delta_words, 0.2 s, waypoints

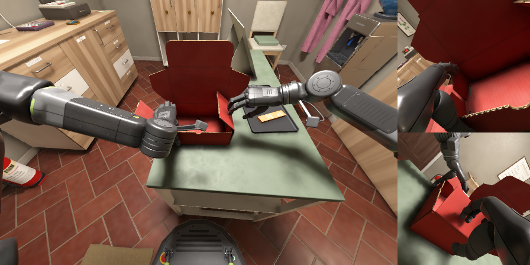R 143 332 349, -41 87 25, -90 -43 2, 49, tips 15 15 124, 24 79 125, 6 79 125, -10 40 66, -22 39 59. L -91 384 340, 2 94 35, 19 34 -92, 96, tips 16 26 115, 21 -120 116, 4 -121 117, -12 -121 113, -29 -117 92. Base. Head 0 41. Camera 441, 0 78 62, 100 0 0

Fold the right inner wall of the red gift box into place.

R left 26 down 10 away 2 tipleft 7 open 1t500500500i500503500m500500500r500500500l500500500 L left 1 down 6 tipnear 2t500500500m500512504r500500500l500500500 B500500500 E499500
